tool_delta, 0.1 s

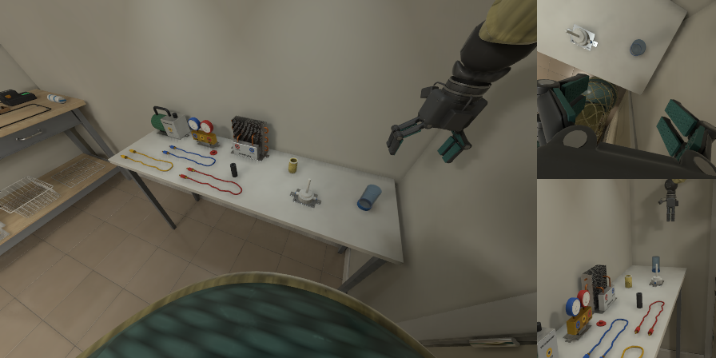R 382 288 370, 0 100 0, 97 0 -25, 112. Camera 1506, 0 72 69, 100 0 0

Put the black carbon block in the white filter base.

R523442500500500489500
